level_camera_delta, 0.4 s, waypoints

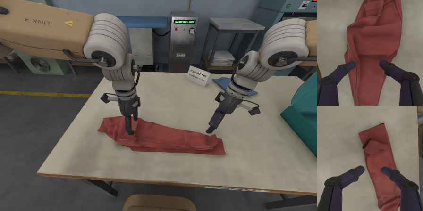R 200 379 265, -25 96 -13, -50 -24 -83, 33, tips 0 -19 146, 0 31 147. L -96 379 275, 0 100 1, 6 -1 100, 47, tips 0 27 146, 0 -37 147. Base. Camera 453, 0 71 70, 100 0 0

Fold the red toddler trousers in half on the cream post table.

R521503493488530513471t500508498i500483496 L501503482498500500471t500492497i500517497 B500500500
